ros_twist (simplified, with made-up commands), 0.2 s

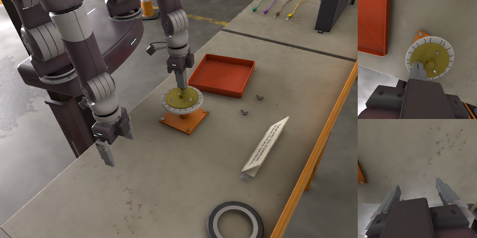R 292 -293 115, 0 0 -100, 0 -100 0, 94. L 348 22 126, 1 0 -100, 8 -100 0, 3. Base. Camera 724 -712 750, -35 63 -69, 91 40 -9

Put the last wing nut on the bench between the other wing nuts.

right_twist: {linear: {x: 0.000, y: 0.000, z: 0.000}, angular: {x: 0.00, y: 0.00, z: 0.00}}
right_gripper: {position: 0.094}
left_twist: {linear: {x: 0.002, y: -0.004, z: 0.003}, angular: {x: 0.00, y: 0.00, z: 0.68}}
left_gripper: {position: 0.000}
cmd_vel: {linear: {x: 0.000, y: 0.000}, angular: {z: 0.00}}
